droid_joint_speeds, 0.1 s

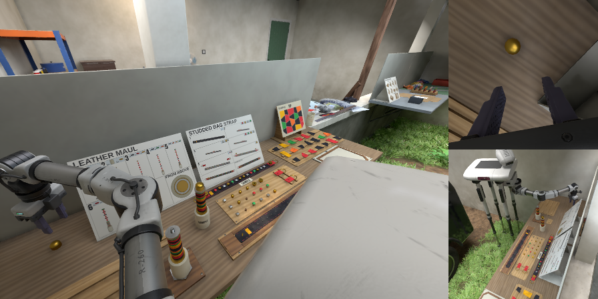R joints 34 96 -88 64 -85 92 -7, 893 -17 898, 3 3 -100, 60 -80 0, 48. Torso joints 574. Base. Head -51 30. Camera 227 -70 1391, 55 -67 -50, -77 -63 0

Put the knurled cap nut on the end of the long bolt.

[-0.44, -0.21, -0.16, -0.53, -0.16, -0.16, -0.78, 0.57, 0.000, 0.000, 0.000, 0.00, 0.00, 0.00]
